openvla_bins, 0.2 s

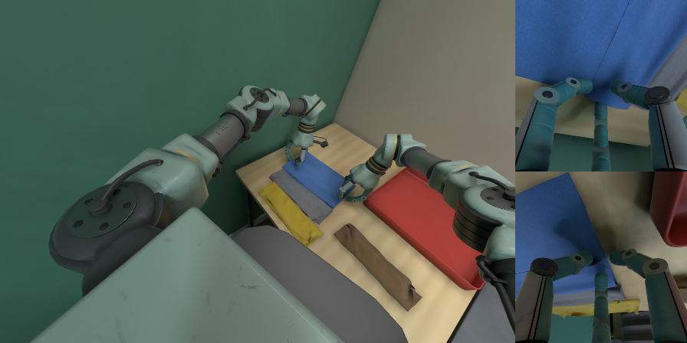R 335 90 661, -28 67 69, -13 68 -72, 25, tips 0 -21 146, 18 10 147, -17 10 146. L 171 -50 773, -11 76 64, 11 65 -75, 26, tips 0 21 147, 18 -10 146, -18 -11 146. Base. Camera 592, 0 -64 -77

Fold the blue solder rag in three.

132 127 129 134 140 118 45 128 128 128 128 128 128 128 128 128 126 125 130 137 129 123 46 128 128 128 128 128 128 128 128 128 128 128 128
